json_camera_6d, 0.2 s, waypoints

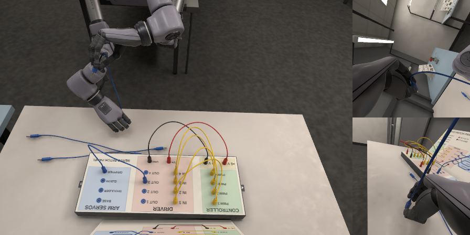R -215 11 981, 22 43 88, 69 57 -45, 27, tips 15 27 124, 22 69 125, 5 69 125, -13 67 122, -32 68 109. L -217 -150 673, -55 80 21, 81 47 34, 1, tips 15 -39 124, 22 -59 126, 5 -51 124, -11 -50 122, -29 -52 110. Base. Camera 839, 4 -61 -79
{"right": {"position": [-0.215, 0.011, 0.981], "rotation": [0.690, -0.703, 0.171, 0.691, 0.569, -0.447], "gripper": 0.027, "thumb": [0.015, 0.027, 0.124], "index": [0.022, 0.069, 0.125], "middle": [0.005, 0.069, 0.125], "ring": [-0.013, 0.067, 0.122], "little": [-0.032, 0.068, 0.109]}, "left": {"position": [-0.217, -0.150, 0.673], "rotation": [-0.177, -0.362, 0.915, 0.813, 0.470, 0.343], "gripper": 0.001, "thumb": [0.015, -0.039, 0.124], "index": [0.022, -0.059, 0.126], "middle": [0.005, -0.051, 0.124], "ring": [-0.011, -0.050, 0.122], "little": [-0.029, -0.052, 0.110]}, "base": [0.000, 0.000, 0.000]}

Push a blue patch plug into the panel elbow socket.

{"right": {"position": [-0.215, 0.011, 0.982], "rotation": [0.690, -0.704, 0.170, 0.691, 0.569, -0.445], "gripper": 0.021, "thumb": [0.015, 0.030, 0.124], "index": [0.022, 0.064, 0.125], "middle": [0.005, 0.065, 0.125], "ring": [-0.013, 0.062, 0.122], "little": [-0.031, 0.063, 0.109]}, "left": {"position": [-0.217, -0.150, 0.673], "rotation": [-0.181, -0.371, 0.911, 0.813, 0.465, 0.351], "gripper": 0.000, "thumb": [0.018, -0.056, 0.117], "index": [0.021, -0.042, 0.119], "middle": [0.005, -0.052, 0.124], "ring": [-0.011, -0.051, 0.122], "little": [-0.029, -0.051, 0.110]}, "base": [0.000, 0.000, 0.000]}
